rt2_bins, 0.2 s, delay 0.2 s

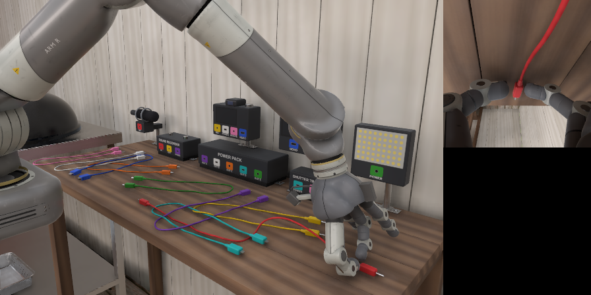R 489 -547 14, 10 -32 -94, 99 8 8, 20, tips 0 -23 158, 30 121 160, 0 20 160, -30 118 162. Base. Camera -116 -783 392, 70 67 -25, 69 -72 0

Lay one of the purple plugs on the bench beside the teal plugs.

0 129 126 142 126 128 128 220 128 128 128 128 128 128 128 128 128 128 128 128 128 128 128
